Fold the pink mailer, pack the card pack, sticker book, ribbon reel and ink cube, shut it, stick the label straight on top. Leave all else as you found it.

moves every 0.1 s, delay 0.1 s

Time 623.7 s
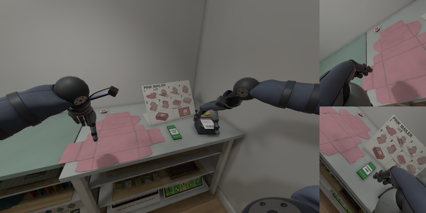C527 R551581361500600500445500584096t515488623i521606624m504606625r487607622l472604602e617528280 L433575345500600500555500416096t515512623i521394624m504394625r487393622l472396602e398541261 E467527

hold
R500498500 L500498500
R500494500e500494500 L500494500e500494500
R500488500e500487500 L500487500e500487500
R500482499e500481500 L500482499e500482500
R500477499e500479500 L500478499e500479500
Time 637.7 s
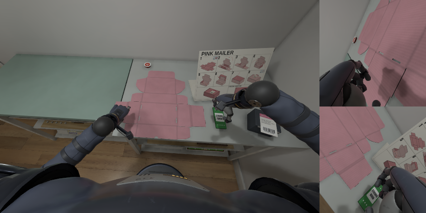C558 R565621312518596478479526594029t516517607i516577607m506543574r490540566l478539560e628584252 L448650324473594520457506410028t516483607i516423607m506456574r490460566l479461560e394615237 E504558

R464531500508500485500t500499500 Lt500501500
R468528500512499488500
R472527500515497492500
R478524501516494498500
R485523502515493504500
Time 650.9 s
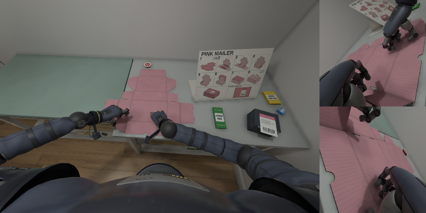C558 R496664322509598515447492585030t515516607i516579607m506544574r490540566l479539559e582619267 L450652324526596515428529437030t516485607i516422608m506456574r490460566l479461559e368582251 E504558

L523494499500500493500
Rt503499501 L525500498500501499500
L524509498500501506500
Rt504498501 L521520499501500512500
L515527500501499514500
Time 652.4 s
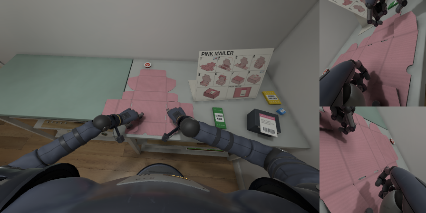C558 R521653321514598516451493587031t516515607i516579607m506544574r490540566l479539559e602611262 L465662323510598516424518437029t516484607i516422608m506456574r490460566l479461559e383605249 E504558

R505516498499487506500
R497513498500489505500
R494512499500489505500
R488508500500492508500
R479501501501497511500
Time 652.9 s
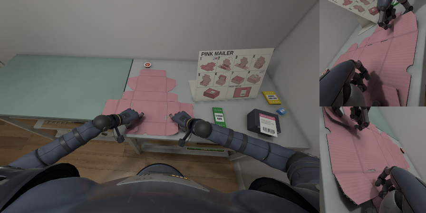C558 R524662319501599516433488573031t516515607i516579607m506544574r490540566l479539559e612604258 L465662323510598516424518437030t516484607i516422608m506456574r490460566l479461559e383605249 E504558

R479494501501499511500 Lt500502500
R486489501500500508500
R491485501500500505500
R491482501500500505500
R488482501500500505500
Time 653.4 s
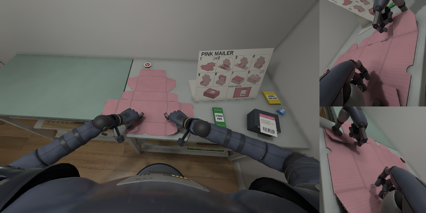C558 R515658320485597517433477571031t516515607i516579607m506544574r490540566l479539559e610606258 L465662323510598516424518437030t516484607i516422608m506456574r490460566l479461559e383605249 E504558

R484484502500500506500e496501506
R481486502501500508500e494504504
R480489502501500510500
R477494501500500507500
R475500501500500501500
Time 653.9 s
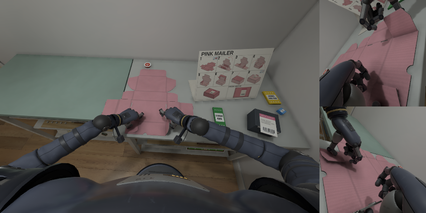C558 R505650321470594518438466571031t516515607i516579607m506544574r490540566l479539559e606609260 L465662323510598516424518437030t516484607i516422608m506456574r490460566l479461559e383605249 E504558

R480502501500500498500
hold
Rt501501500
hold
hold
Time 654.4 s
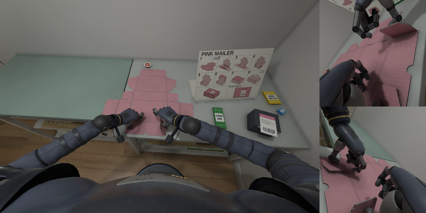C558 R499650321471594518437467571031t516515607i516579607m506544574r490540566l479539559e601611262 L465662323510598516424518437030t516484607i516422608m506456574r490460566l479461559e383605249 E504558

hold
hold
R499501501
hold
Rt500500499 Lt500503501
hold
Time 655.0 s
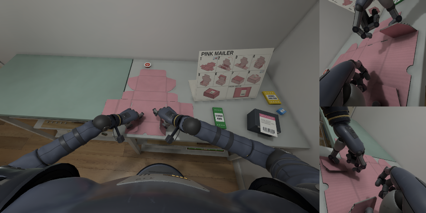C558 R498650321471594518437467571030t516516607i516579607m506544574r490540566l479539559e601612262 L465662323510598516424518437030t516484607i516422608m506456574r490460566l479461559e383605249 E504558

hold
R491512501499500493500t499499500
R484523501499500486500 Lt500502500
R486528501499500486500
R493524501500500488500t500499500 L498501499
R500499501500500493500 L498485499
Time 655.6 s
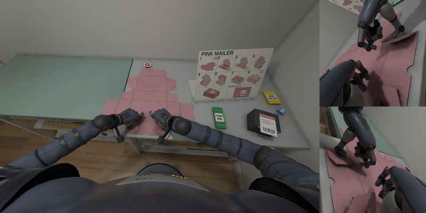C558 R495658321485598517433478571030t515516607i516579607m506544574r490540566l479539559e593615265 L465662323511598516424518437030t516484607i516422608m506456574r490460566l479461559e383605249 E504558

R504470501500501497500 L496466501
R510456505500501496500e507485519 L492456506501500503500
R515457511500502494500e507481524 L487457513501498506500t500499500
R523468521500506493500 L480468524501494507500t500498500
R529480530501510493500 L475480533501490506500
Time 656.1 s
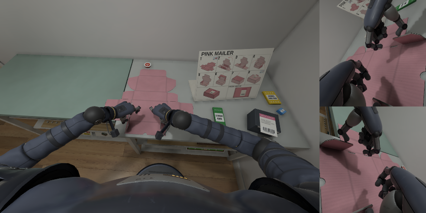C558 R499645324497598517432485572031t515515607i516579607m506544574r490540566l479539559e593611273 L461645326506598517424515436032t516486608i516422608m506456574r490460566l479461559e378599252 E504558

R532489534501512494500 L472489538502488506500
R532495536501513494500 L472494539503487506500
R531499538502513494500 L474500541502487505500
R528503540502512495500 L477504543502488505500
R523509542502511495500 L482509545502489505500
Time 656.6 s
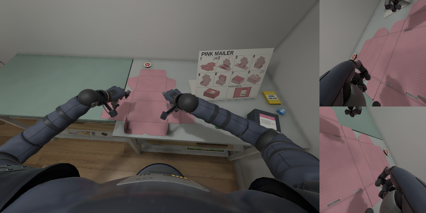C558 R517640344513597518450491586031t515515607i516579607m506544574r490540566l479539559e595605279 L445640349490598519440510420030t516484608i516422608m506456574r490460566l479461559e382600262 E504558

R519514543501509495500e488495514 L487514545502491505500
R516517544501508495500e485495516 L490517545502492506500
R515518544502508495500e482496516 L491518545502492506500
R514518544502508495500 L492518545502492505500
R513516541501507495500 L492517542502493505500
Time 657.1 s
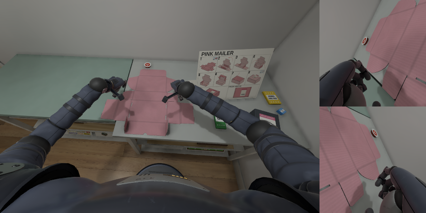C558 R527647365524596517464493593031t515515607i516579607m506544574r490540566l479539559e589603286 L438647371479596519453507412030t516484608i516422608m506456574r490460566l479461559e393606273 E504558

R507510525501504497500 L496510526502496503500
L499503509
hold
R500499498
hold
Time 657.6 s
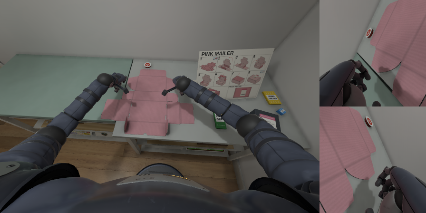C558 R531651377530594516470494595031t515515607i516579607m506544574r490540566l479539559e582602290 L436651383473594519459507409030t516484608i516422608m506456574r490460566l479461559e401607281 E504558

hold
L500502501
R500500500
hold
hold
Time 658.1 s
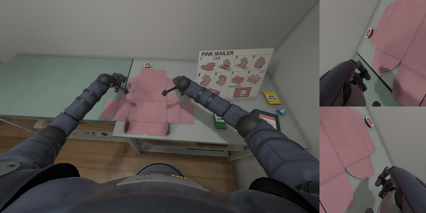C558 R531652377530594516470494595031t515515607i516579607m506544574r490540566l479539559e582602290 L436652383473594519458507409030t516484608i516422608m506456574r490460566l479461559e401607281 E504558

R500500500
hold
R500509500 L500509500
R500526500 L501526500
R499534500 L501535500
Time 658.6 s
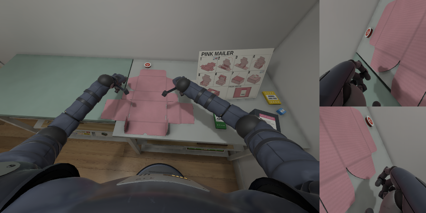C558 R531655377530594516470494595031t515515607i516579607m506544574r490540566l479539559e582603290 L435655383473594519459507409030t516484608i516422608m506456574r490460566l479461559e401607281 E504558

R499530500 L501530500
R496519500 L504518500
R492507499 L508507499
R490504499t502500500 L510504498t501501500
R490504501500500501500 L510504500500500499500t502501500
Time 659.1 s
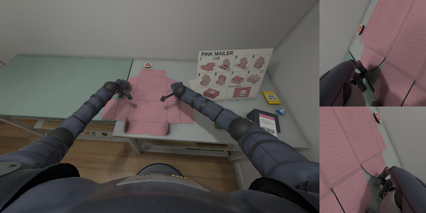C558 R529665378530594516470493595030t513516607i516579607m506544574r490540566l479539559e577606289 L438665383473594520458507409029t514484607i516422608m506456574r490460566l479461559e406611281 E504558

R492504501500500506500t505500500 L509503500499500494500t504501500
R493503501501500514500t507500500 L507502500499500487500t507501500
R495501501501500518500t510500500e514503492 L506501500499500482500t510500500
R495500500501501520500t511500500e515503491 L505500500499500480500t511500500
R495499500502501520500t513501500 L506498500499499480500t513500500
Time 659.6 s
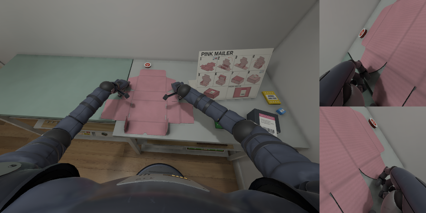C558 R527664378512598516471488595031t509515607i516579607m506544574r490540566l479539559e580607287 L439664383491598518460513409031t509485607i516422608m506456574r490460566l479461559e404610280 E504558

R494497500502500520500t514501500 L506497500499499480500
R492494500501500517500 L508494500499499483500t514499500
R490490500501501511500t515501499 L509490500499499489500t515499499e495496500
R487487500501500503500 L512488499500500496500t516498499
R485484499501500497500t516502498 L514486499501500503500t517498498
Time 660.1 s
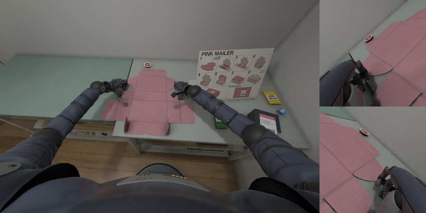C558 R528661377489598518475480595031t510515607i516579607m506544574r490540566l479539559e588607282 L439660383515597517464521409031t510485607i516422608m506456574r490460566l479461559e398606278 E504558

R483484499500501492500t517502498 L516487499500499509500t518498498
R481486500499501487500t517501499 L518489499500499513500t518499498
R481489501499500484500t516500499 L518491499501499516500
R480492501499500483500 L518495500501499517500t514501499
R485494500499501486500 L513497500501499513500
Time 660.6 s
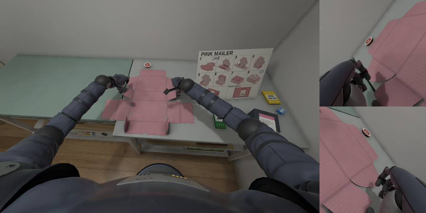C558 R525653378511598517471487595029t516517607i516579607m506544574r490540566l479539559e583604288 L442653383492598519459514410028t517482606i516422608m506456574r490460566l479461559e399606282 E504558

R492497500 L506499500500499506500t512502499
R500500499499498498500t511498499 L499502500499501502500
R506501497498493499500t511498499 L494502499498506501500t510503499
R506501497499493499500t506498499 L493501498499508501500
R503500498500496500500t501498499 L496499499t503503499
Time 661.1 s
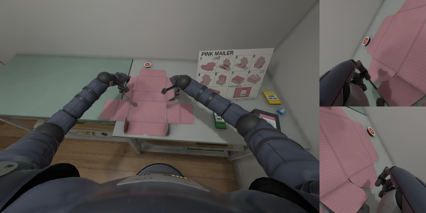C558 R525651377519597516463492593030t528516606i516579607m506544574r490540566l479539559e582602290 L441651382484597518453508412030t528484606i516422608m506456574r490460566l479461559e400605283 E504558

R501499499500499500500t498498500 Lt499502500
Rt496498500 Lt496502500
Rt496498500 Lt495502500
Rt496498500 Lt495501500
R500499500t496498499 Lt495501499
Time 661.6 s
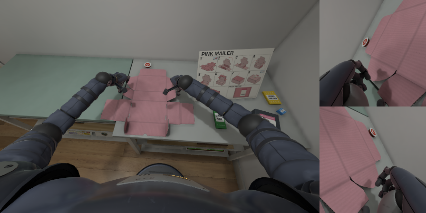C558 R526651377519597516462492592031t524515607i516579607m506544574r490540566l479539559e583601290 L441651382484597519451509413032t525486607i516422608m506456574r490460566l479461559e398604282 E504558

R500498499t496499499 L500499499t496501499
Rt496500499 Lt496500499
Lt495500499
Rt497500499 Lt495500499
Rt498500500 Lt496500500
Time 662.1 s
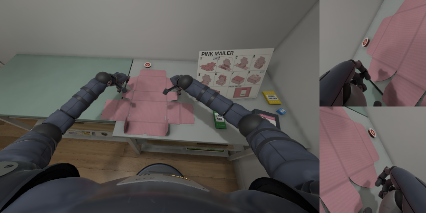C558 R526650377519597516462492592031t518515607i516579607m506544574r490540566l479539559e584601290 L441650382484597519451509413031t518485607i516422608m506456574r490460566l479461559e398604282 E504558

R498501500t498500500 L499501499499501500500t499500500
R488502500499497501500e495497505 L496507498498507499500
R477503499499495501500 L492513498497512497500
R473502500499494501500 L489515498497514495500
R471505500499494501500 L489515498498514495500
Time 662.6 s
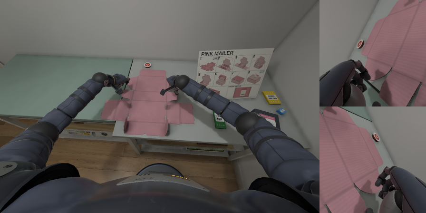C558 R519651376517597516457493590031t516515607i516579607m506544574r490540566l479539559e581601292 L439654381489598517441507420031t516485607i516422608m506456574r490460566l479461559e396602283 E504558

R465512501499493503500 L496514498499513495500
R461521501499494504500 L503513497499511495500
R469528500500495504500 L505513497499511495500
R479529500500496504500 L507512498500510494500
R491519500 L515505498500506491500
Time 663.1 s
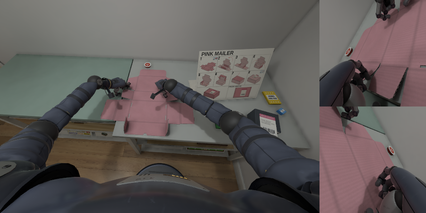C558 R502661377510598516448492585031t516515607i516579607m506544574r490540566l479539559e568603294 L439662380502599516425512435031t516485607i516422608m506456574r490460566l479461559e397601284 E504558

R498506499 L523497498499502489500
Rt501500500 L519492498499501491500
L510488500500500493500
L507485500500500495500
L510483500499500495500
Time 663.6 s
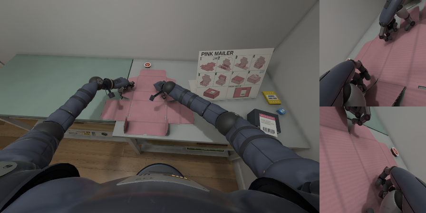C558 R500664377509598516447491584030t515516607i516579607m506544574r490540566l479539559e565604294 L447658379518597515426524437031t516485607i516422608m506456574r490460566l479461559e400604284 E504558

Rt502499500 L514483500499500494500t500499500
L516484500500500493500
L519487499500500491500
Rt503499500 L521490499499500491500
L524496499e505502503
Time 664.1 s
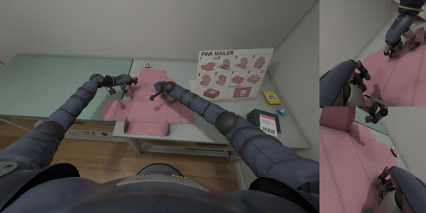C558 R500664377509598516447491584030t515516607i516579607m506544574r490540566l479539559e565604294 L456650379531594515429533437030t515484607i516422608m506456574r490460566l479461559e400604284 E504558

L525504499500500502500
Rt503499501 L523514499501500509500t501500499
L519523499501500514500
Rt503498501 L513528499501500514500
R501501499 L506527500501500512500
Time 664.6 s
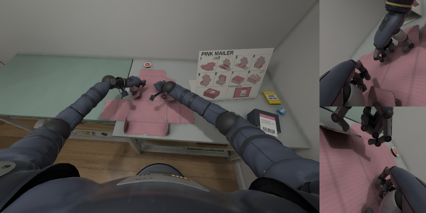C558 R500663377509598516447491584030t516516607i516579607m506544574r490540566l479539559e565604294 L468656378519597515426524438030t516484607i516422608m506456574r490460566l479461559e404605287 E504558

R507488499500502498500 L502517500
R516473499501503497500e519492503 L499507500500500502500
R530469500501505497500t499500499
R542478499500505496500t498501499 Lt499502500
R547490499500503498500
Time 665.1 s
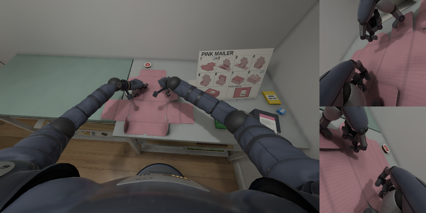C558 R510654377514598516452493587031t518515607i516579607m506544574r490540566l479539559e572602294 L468662378511598516424518438029t517483607i516422608m506456574r490460566l479461559e408606289 E504558

R545500498500500500500
R537513497499494502500t499500500
R527521497498487505500 Lt499502501
R514520498498486506500
R501514499499488506500 Lt499503501
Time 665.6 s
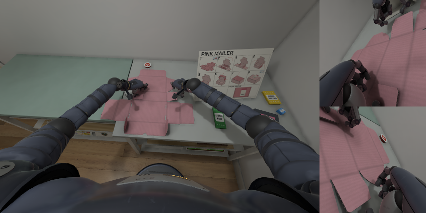C558 R529658375509598516443492582031t516515607i516579607m506544574r490540566l479539559e589600288 L468662378511598516424518438029t516484607i516422608m506456574r490460566l479461559e407606289 E504558

R494512499500489505500 Lt499503500
R493511499500490505500e501495504
R485505501501494509500e497498504
R478499502501498512500
R480493500500500510500
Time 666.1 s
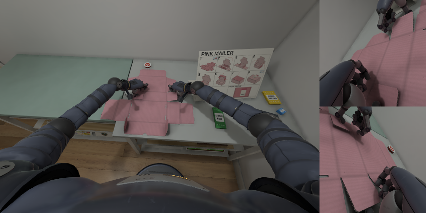C558 R523662375493598517432483571031t516515607i516579607m506544574r490540566l479539559e590598289 L468662378511598516424518438030t516484607i516422608m506456574r490460566l479461559e407606289 E504558

R488486501500500506500
R491483501500500505500
R490482501500500505500
R486483501500500506500
R483485502501500507500
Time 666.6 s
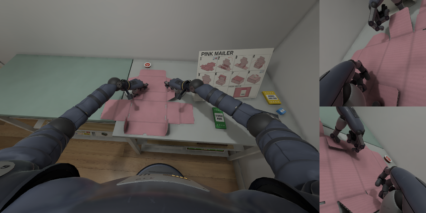C558 R515654375480596517435473571031t515515607i516579607m506544574r490540566l479539559e590598289 L468662378511598516424518438030t516485607i516422608m506456574r490460566l479461559e407606289 E504558

R480487502501500509500t501501500
R479490502500500509500
R476497502500500504500
R476502501500500499500
R485503501t501500499
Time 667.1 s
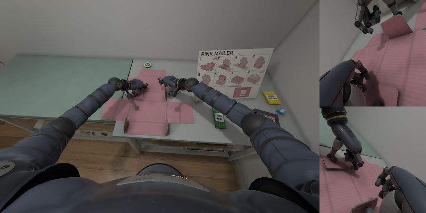C558 R504650376470594518438466570030t516516607i516579607m506544574r490540566l479539559e586600291 L468662378511598516424518438030t515485607i516422608m506456574r490460566l479461559e407606289 E504558

R495501501
hold
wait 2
Rt500499500
R499501501t499499500
R499502501
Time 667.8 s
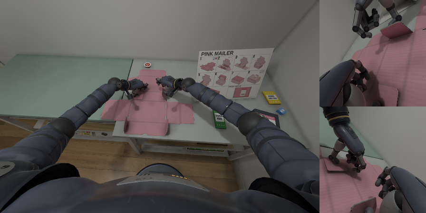C558 R502650376471594518437467571030t517516607i516579607m506544574r490540566l479539559e583600291 L468662378511598516424518438030t515485607i516422608m506456574r490460566l479461559e407606289 E504558

Lt500502500
hold
hold
R491512501499500493500 L499504499
R484524501499500486500
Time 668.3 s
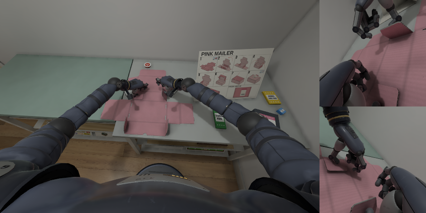C558 R502651376472594518437468571031t515515607i516579607m506544574r490540566l479539559e582600292 L468662378511598516424518438030t515485607i516422608m506456574r490460566l479461559e407606289 E504558

R486529501499500485500 Lt501502499
R494524501500501488500 L498501499
R500499501500500493500 L498485499
R504471499500500497500 L496466499500500500500
R511454494500501496500 L489453495501499503500
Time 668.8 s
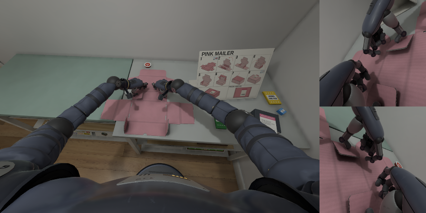C558 R498658376492598517432482571031t516515607i516579607m506544574r490540566l479539559e573601294 L468657378511598515424518438031t516485607i516422608m506456574r490460566l479461559e406605288 E504558

R518454486500503494500e528485502 L480454488501497506500t500499500
R529466479500506493500 L468467482501494507500
R538481473501509493500 L459482478501491506500
R543492469501511494500 L454491475501489505500
R545496469501512495500 L453496474502488505500
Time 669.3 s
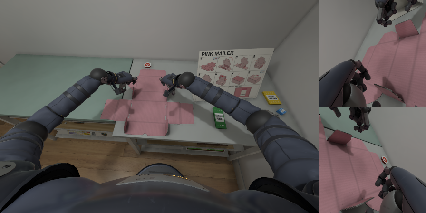C558 R513640366505598518438488578031t516515607i516579607m506544574r490540566l479539559e589597291 L451640370499598518430512430030t516485607i516422608m506456574r490460566l479461559e391597282 E504558

R546500469501513495500 L452499475502488505500
R546504471501513495500 L452503477502487505500
R545513475501513493500 L453512482502487506500
R545521480501513492500 L454521486502488507500
R544527483500512492500e517501477 L454527489502488508500
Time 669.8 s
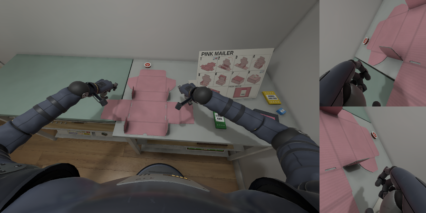C558 R538643351519596518458491590031t516515607i516579607m506544574r490540566l479539559e605599276 L425643358484597521447509416030t516485607i516422608m506456574r490460566l479461559e375590264 E504558

R541527485500511493500e514501480 L458527491502488508500
R525517491501507495500e507502487 L475517494501492505500
R508506497
L499500500
R500501500
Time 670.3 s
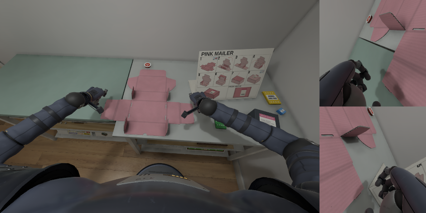C558 R552651346529594516470493595031t516515607i516579607m506544574r490540566l479539559e611600267 L410651355473594520459507409030t516485607i516422608m506456574r490460566l479461559e373589256 E504558

R500503500 L500503500
R500517500 L501517500
R499532500 L501532500
R499533500 L501533500
R498524500 L502525500
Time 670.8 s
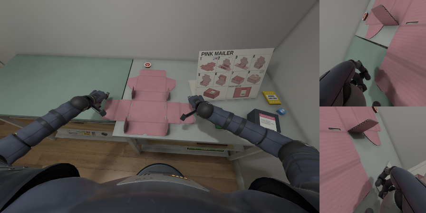C558 R552661346530594516469494595031t516515607i516579607m506544574r490540566l479539559e609602266 L410660355473594519459507409030t516485607i516422608m506456574r490460566l479461559e375593256 E504558

R494513500 L506513499
R490504500 L509503499
R489504500499500501500t502500500 L510503499500500499500i500499500
R491504501499500503500 L509503500499500497500
R492503500500500510500t506500500e504499497 L508502500499500490500t504500500
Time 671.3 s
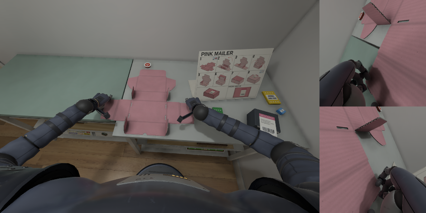C558 R549665347529594516470493595031t511515607i516578607m506544574r490540566l479539559e605606267 L413665355473594520459507409030t512485607i516422608m506456574r490460566l479461559e378598256 E504558

R493502500501500516500e510496491 L506501500499500484500
R495500500501500519500t510501500 L505500501499500481500t508500500
R495499500501500520500t512501500 L505499501499500480500t510500500
R495497500501501520500t513501500 L506497500498500480500t512499500
R494495501501501519500t514501500 L506494501499499481500t513499500
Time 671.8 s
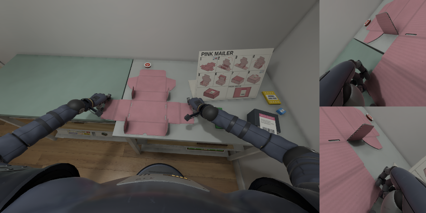C558 R549664347502599517473484595031t509515607i516579607m506544574r490540566l479539559e611603262 L414664354501598518461517409031t508485607i516421608m506456574r490460566l479461559e374591257 E504558

R491490500501500514500t515501499 L507490501500499486500t514498499
R489486499t517502498 L509486500500499493500t516498498
R487483499501501500500t518502498 L512485499500499499500t518498498
R484482500500501495500t519502498 L514486499500499505500t519498498
R482484501500500489500 L515487499500499511500
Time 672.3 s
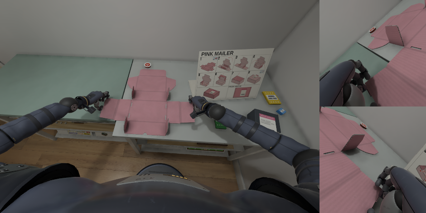C558 R546658346490598518474480595030t520516607i516579607m506544574r490540566l479539559e615600259 L417658354514598517463521409030t519484607i516421608m506456574r490460566l479461559e370583259 E504558

R491486502499501484500t498499500 L507486501501499516500t496501500
R491486500499501482500t493498501 L508487500501500518500t493502501
R491487500499500481500t492498501e483502524 L509487500502500519500t492502501
R489489500499500481500t493499500e480501526 L511488500502500519500t495501500e509512509
R490490501499500483500t495500500 L511489500501500518500
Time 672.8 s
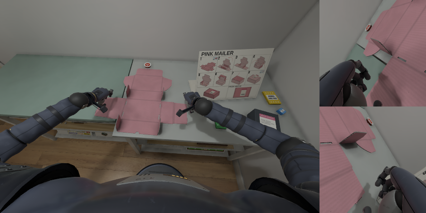C558 R542651347520596517470490595031t520516607i516579607m506544574r490540566l479539559e608602269 L420651354483597519459511409031t518485607i516421608m506456574r490460566l479461559e373590258 E504558

R495492501499500490500 L505492500500500511500
R502494500 L498494500500500503500
R509494499 L491494500
R513494499 L488494500
R509497499 L491497500
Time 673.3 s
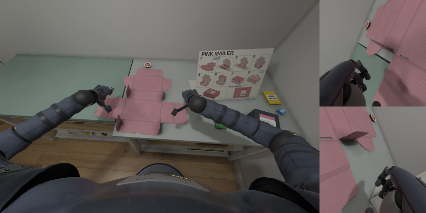C558 R543646347532593516469495595030t516516607i516579607m506544574r490540566l479539559e605601274 L419646354470594520458506409030t516484607i516421608m506456574r490460566l479461559e374590260 E504558

R503499500
hold
L500500500
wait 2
R501500500
hold
R501500499
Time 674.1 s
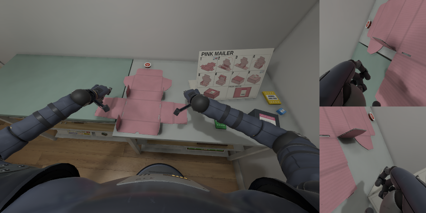C558 R544646346532593516469495595030t516516607i516579607m506544574r490540566l479539559e606600273 L418646354471594519458506409030t516484607i516421608m506456574r490460566l479461559e374589260 E504558

hold
hold
hold
R498515499500501501500 L479509507500501499500
R497531498500502502500 L460519512500502498500
R496537497500503502500 L458528512500502498500
